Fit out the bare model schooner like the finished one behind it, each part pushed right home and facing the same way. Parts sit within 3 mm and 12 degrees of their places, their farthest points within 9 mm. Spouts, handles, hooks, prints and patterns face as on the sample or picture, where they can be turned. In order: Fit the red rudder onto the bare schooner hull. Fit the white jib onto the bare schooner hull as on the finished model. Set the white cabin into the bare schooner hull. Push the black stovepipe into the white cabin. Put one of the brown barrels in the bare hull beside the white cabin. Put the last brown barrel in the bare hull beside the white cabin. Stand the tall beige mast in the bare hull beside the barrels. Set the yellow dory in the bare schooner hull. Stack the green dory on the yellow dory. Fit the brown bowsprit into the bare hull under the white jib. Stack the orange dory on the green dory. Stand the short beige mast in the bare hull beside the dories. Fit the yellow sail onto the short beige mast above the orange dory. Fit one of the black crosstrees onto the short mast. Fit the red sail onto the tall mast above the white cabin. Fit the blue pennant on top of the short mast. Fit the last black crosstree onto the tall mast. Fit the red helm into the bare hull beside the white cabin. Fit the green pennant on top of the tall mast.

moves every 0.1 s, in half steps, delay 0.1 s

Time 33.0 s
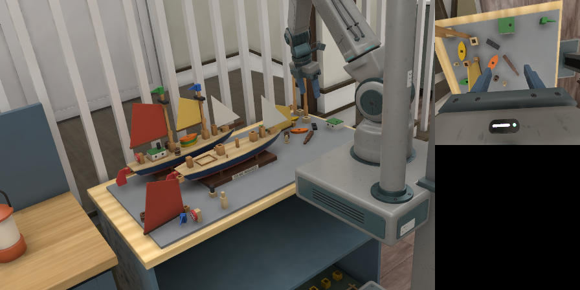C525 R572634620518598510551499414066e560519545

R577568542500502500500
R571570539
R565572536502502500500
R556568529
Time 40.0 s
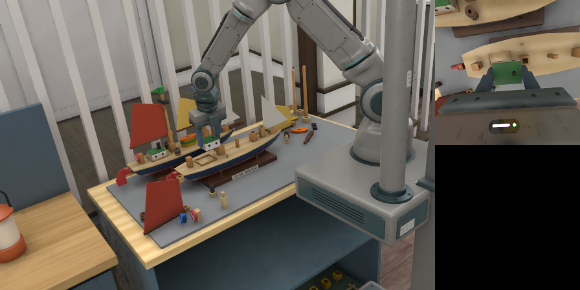C525 R474643559491598518586499552053e536524521

R490534502
R498522502
hold
hold
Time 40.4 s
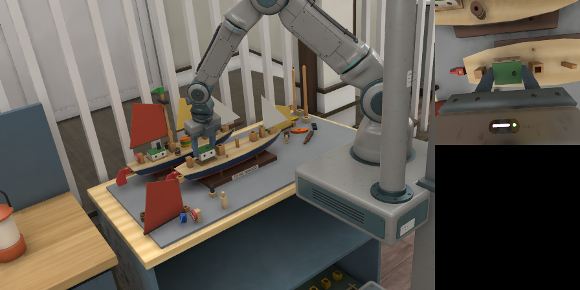C525 R470650559489598518584499555053e531528522

R502500500
hold
hold
R500506500
R498512500
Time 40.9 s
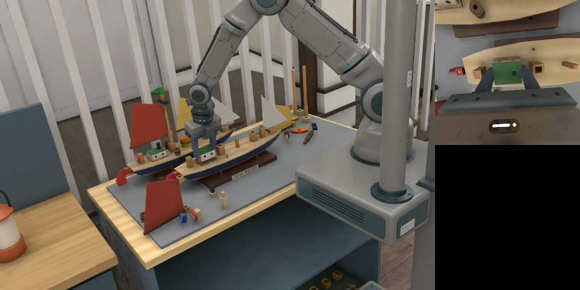C525 R470651559489598518584499554053e531529522

R498512500
R500508500
R502506500
R502506500
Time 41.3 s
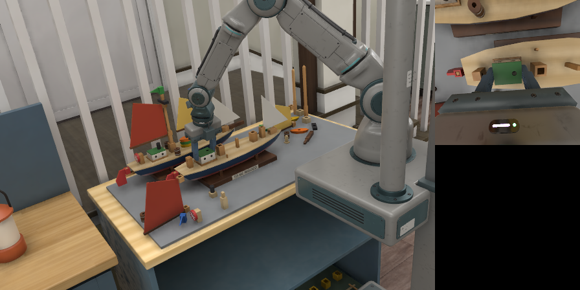C525 R470653559489598518584499555053e529530522

hold
R500504500
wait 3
R500506500
R500512500
R500518500
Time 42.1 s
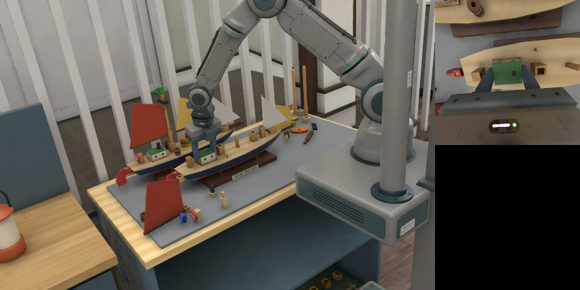C525 R470653559489598518584499554053e529530522

R500518500
hold
hold
R500508500
R502502500500500498510
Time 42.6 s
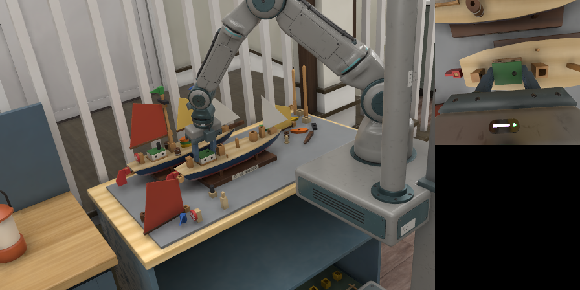C525 R470654559489598518584500554053e529531522

R502502500500500498509
R500500500
hold
hold
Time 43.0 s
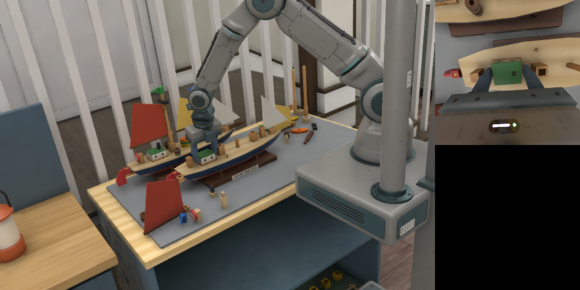C525 R470654559490598518584499555062e528531522

hold
R500490500
R500480500
R501462496e524480502
R504452488498502500500e529474496
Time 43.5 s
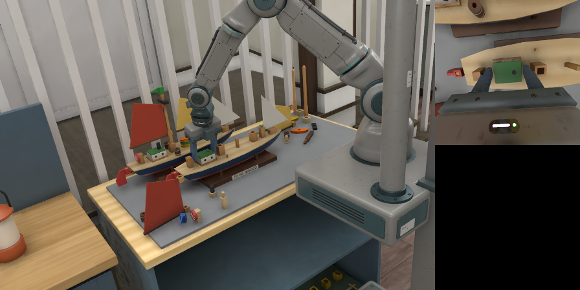C525 R470652559490598518584499555062e529530522

R507458465494508499500
R509476439490512497500
R511498417485520494500
R511510413481524493464
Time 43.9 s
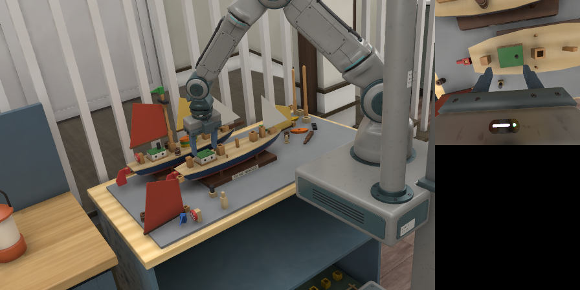C525 R471645550492599514587500549062e534525519

R516522411479526491500
R515532417483524491500
R510546437489516494500
R504554462492510497500
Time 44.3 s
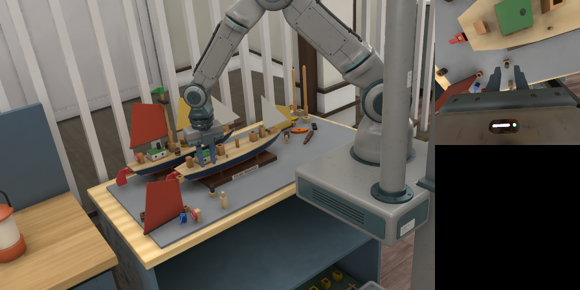C525 R474650533499600503594500533026e532525516

R502554484
R501546496
R500534498
R500520500
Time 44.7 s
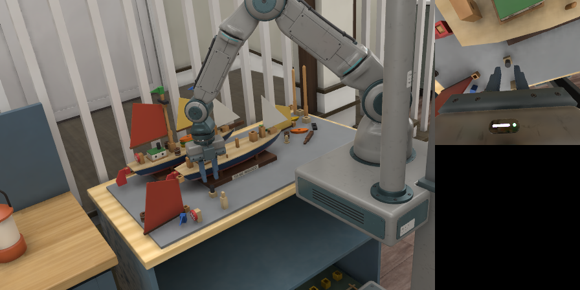C525 R474660530500600501595500531026e527531516

R500510500
hold
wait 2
R502504502
R502508502
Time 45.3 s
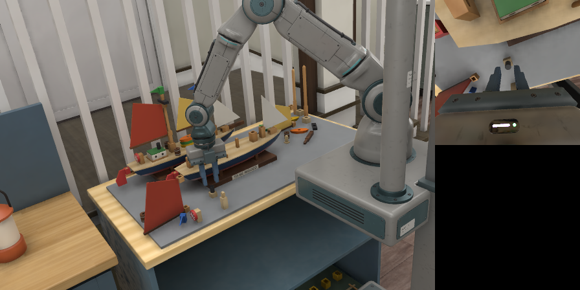C525 R474662530500600501595500531026e525532516

R502516502
R500522500
R500526500
R500524500
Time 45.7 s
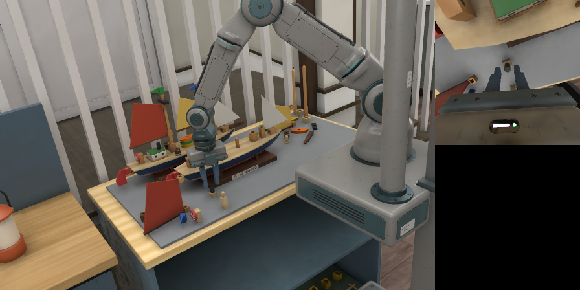C525 R474665530500600501595500531026e524534517

R500518500
R500512500
hold
hold
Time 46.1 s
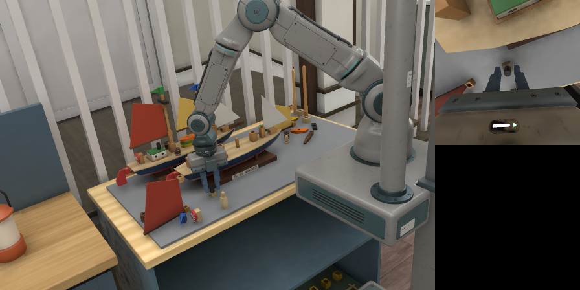C525 R474669530500600501595500531026e522537517

R500500500502500500474
hold
hold
hold
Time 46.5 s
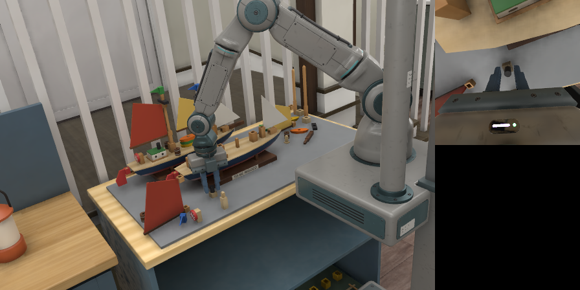C525 R474669530500600501595500531026e521537516

hold
hold
hold
hold
R502490500
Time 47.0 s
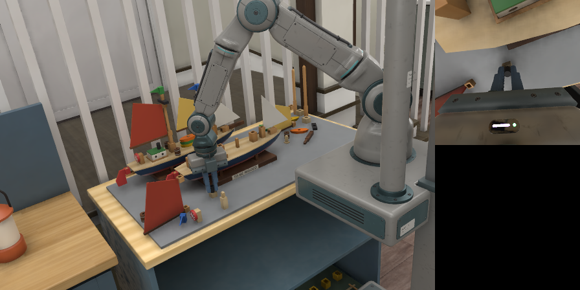C525 R474669530500600501595500531013e521537516

R500478500
R500456500
R500440502
R501426508
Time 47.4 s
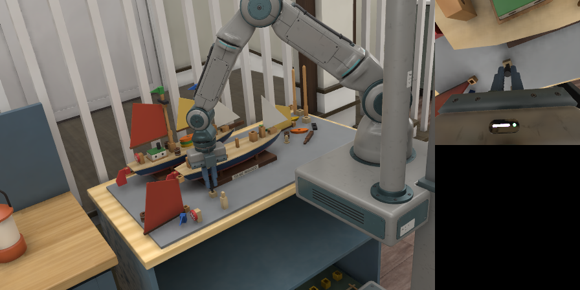C525 R474663530500600501595500531013e524534516

R501422520
R499426544
R497436570
R497448587
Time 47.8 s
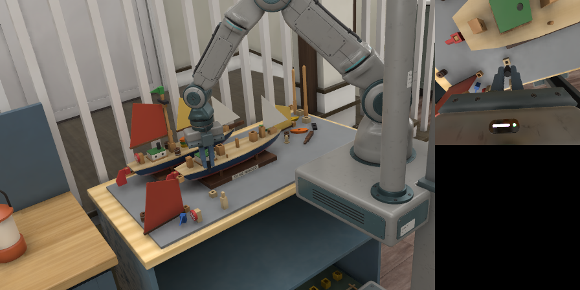C525 R474648536500600502595500531013e532526516

R496456590498500500500
R497468583
R497482574
R497500556
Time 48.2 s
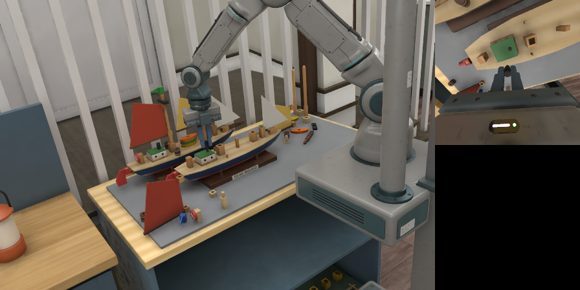C525 R473640553500600500595500531013e536525524

R498512540
R499518520
R499516508
hold
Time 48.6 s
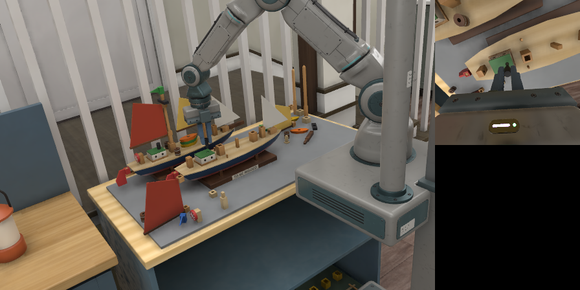C525 R473642560500600500595500531013e534528528

R500502500
hold
hold
R500506498500494498500
R500514498498490498500
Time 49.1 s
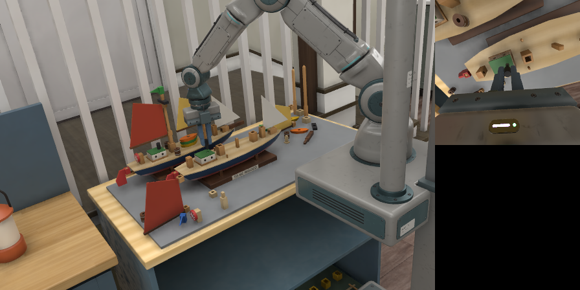C525 R473643560500600501595500531013e534528529

R500520500
R500520502
R500514500500504502500
R500512500500510500500
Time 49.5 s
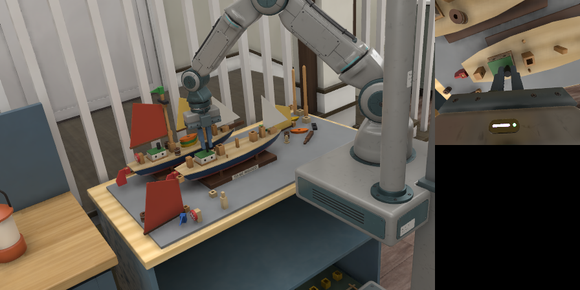C525 R473646560501600500594499535013e532530530

hold
hold
hold
R502510500
R502516500
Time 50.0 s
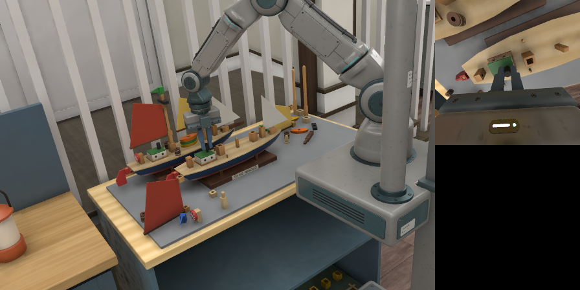C525 R473647560501600500595499531013e532530530

R500522500
R500524500
R500520500
hold
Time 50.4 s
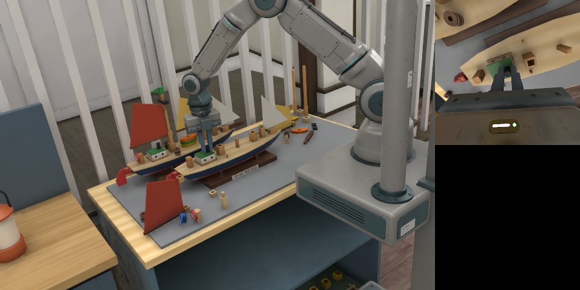C525 R473649560501600500595499531013e531531530

hold
R502508500
R502502500498500500510
hold
hold
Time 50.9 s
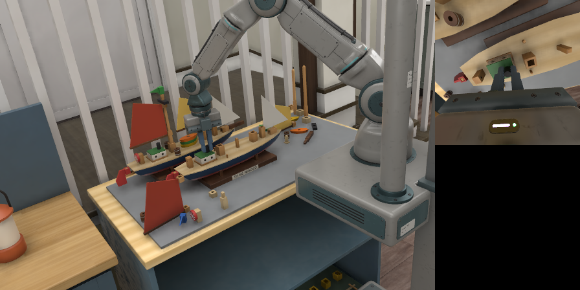C525 R473649560501600500595500531015e531531530

R500498498
hold
R500498500
hold
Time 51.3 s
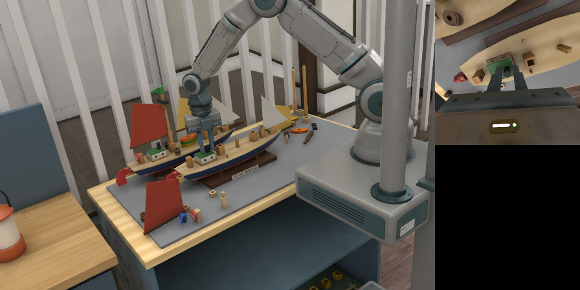C525 R473649560501600499595500531023e531531530

hold
R500490500
R500476498
R499454496
R491440491
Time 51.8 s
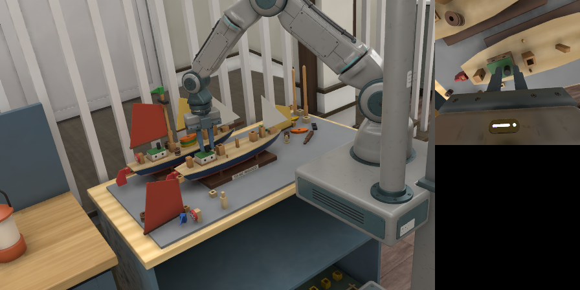C525 R473647560501600499595500531023e532530530

R472446473
R453464450
R434486429
R425502422500500500510
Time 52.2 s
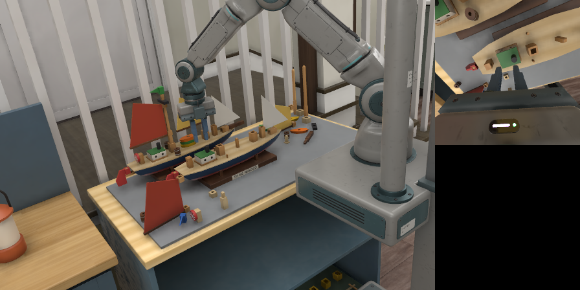C525 R468637555501600499595500531023e534527526

R422516417
R422524417
R424530417
R423534419502500500500
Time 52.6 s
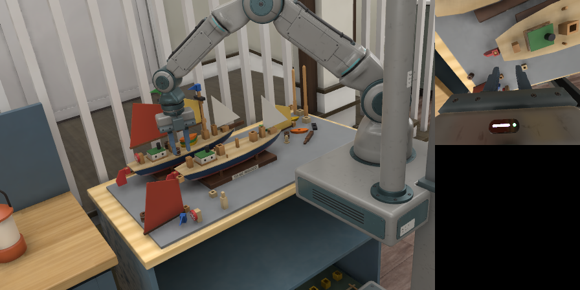C525 R453639539501600499595499531033e525534518

R425540422
R427544422
R430550427
R434554429
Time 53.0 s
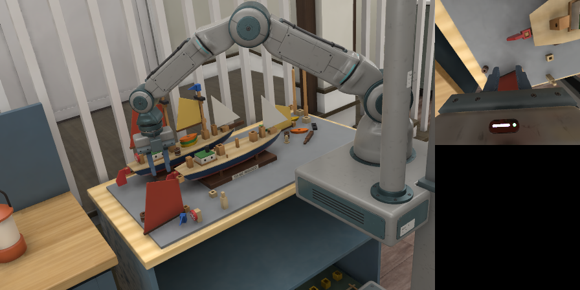C525 R437646523501600500595499531033e514546511

R443558439
R453558450
R468554469
R481548481
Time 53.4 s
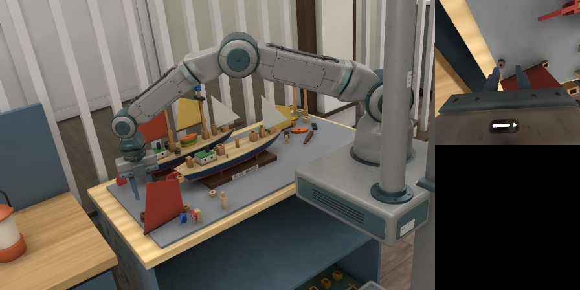C525 R426658510501600500595499531033e505562504

R491534493
R498522498
R500510500
hold
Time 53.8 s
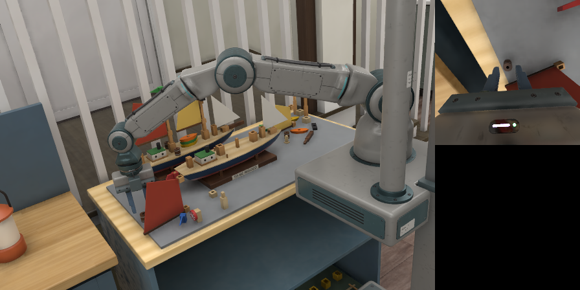C525 R423665507501600500595499531033e502569503

hold
hold
R500502500
R500508500
R502516500
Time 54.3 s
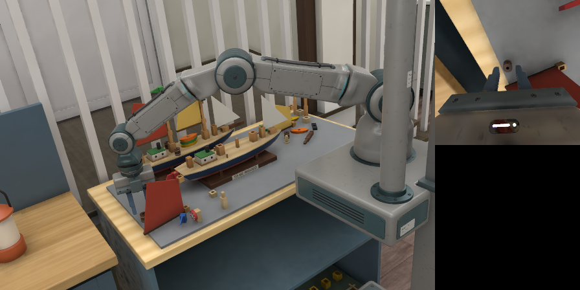C525 R423666507501600500595499531033e502570503

R502522500
R500526500
R500524500
R500518500
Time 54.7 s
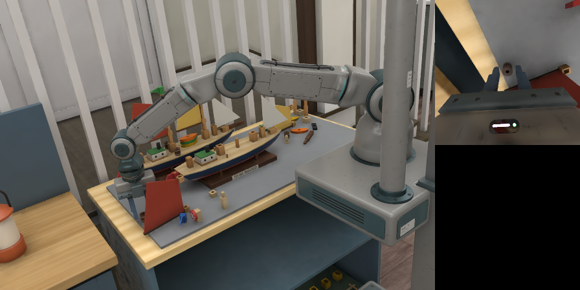C525 R423671507501600500595499531033e502572503

R500510500
R500504500
hold
R502500500500500500467
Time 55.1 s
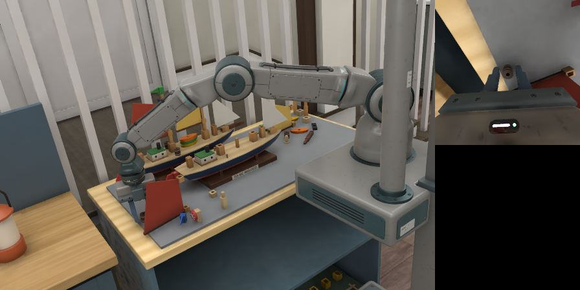C525 R423673507501600500595499531033e501574503

hold
hold
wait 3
R500488500
R502474502
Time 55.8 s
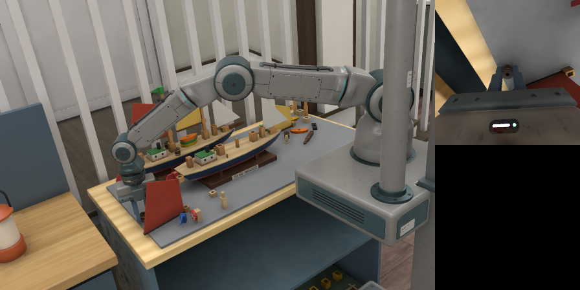C525 R423673507501600500595499531020e501574503

R514452512
R531440523
R551432540
R569434553
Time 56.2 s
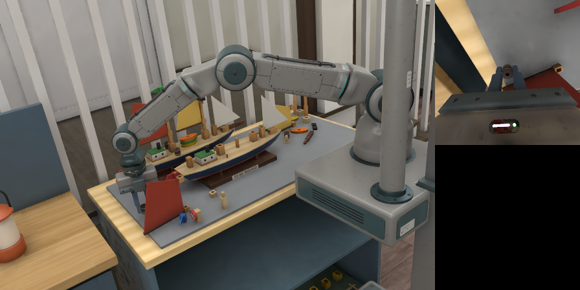C525 R426665509500600500595499531020e504565504

R579440563
R585446568
R587454568
R589460568
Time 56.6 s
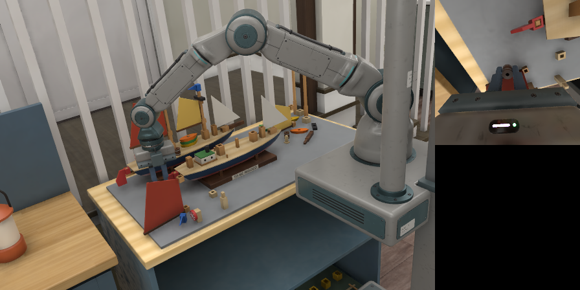C525 R441653521500600500595500531020e514546510

R590466570
R590470572
R590474572
R592478571
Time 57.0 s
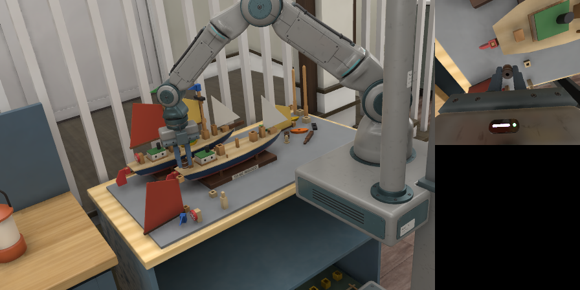C525 R458646535500600500595500531020e525532517

R592484571
R590492570
R581504565
R570514555
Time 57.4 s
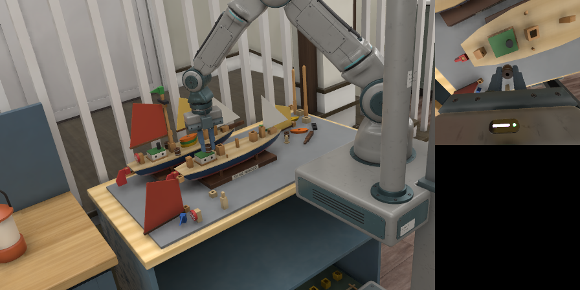C525 R477642550500600500595500531020e536524523

R551526540
R533534525
R514532512
R505522505
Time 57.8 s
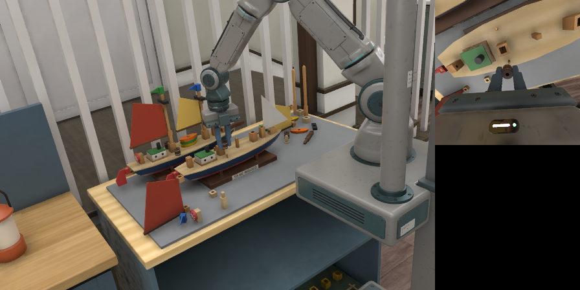C525 R488647558501600500595499531020e540523528

R500512500
hold
R500500500
hold
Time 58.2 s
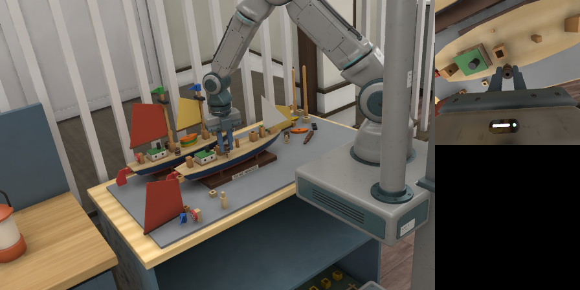C525 R489650559501600500595499531020e538525530

hold
hold
R498506500500496500500
R498512500502490500500
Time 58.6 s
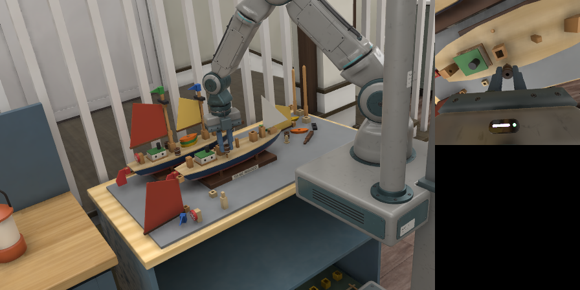C525 R489650559501600500595499531020e538525530

R500518500
R500518500
R500514500500506502500
R500510500500510500500
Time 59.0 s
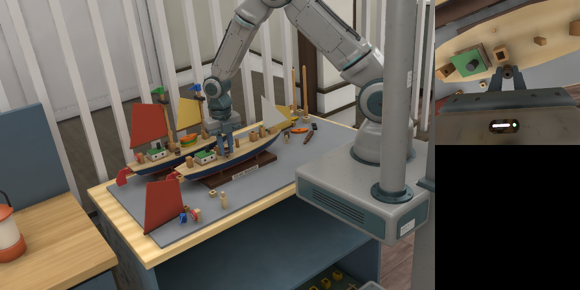C525 R488653559501600501594499535020e537526530

R500508500500508500500
hold
hold
hold
R500508500
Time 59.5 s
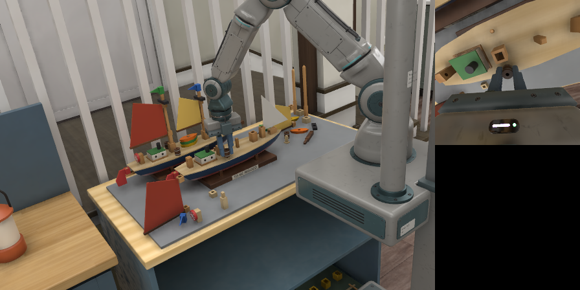C525 R488654559500600501595499531020e536527530

R500512500500502500500
R500518500
R500522500
R500518502
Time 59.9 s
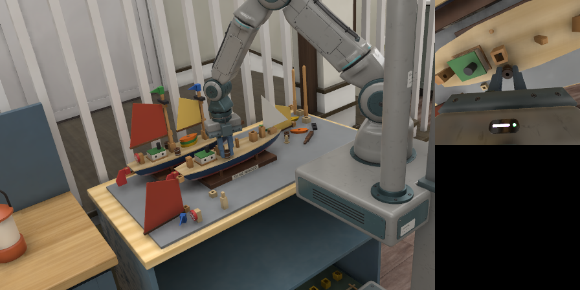C525 R488655559500600501595499530020e536527530

hold
hold
R500506500500500500500
R500502500502500500510
R500502500502500500509
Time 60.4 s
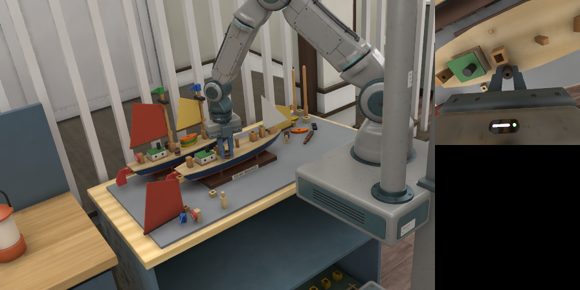C525 R488656559500600501595500530020e535528531

hold
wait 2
R500498500
hold
hold
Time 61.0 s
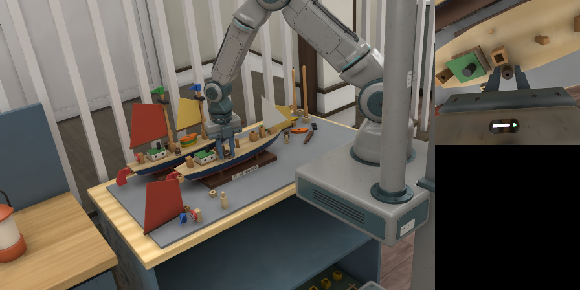C525 R488656559500600502595499530029e535528530

hold
R500490500
R500478500
R501458504
R502444512
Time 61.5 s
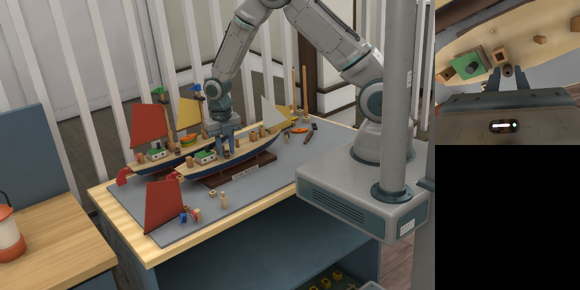C525 R488653559500600502595499530029e536526529

R504444539
R508456566
R516472592
R525482603500500500504
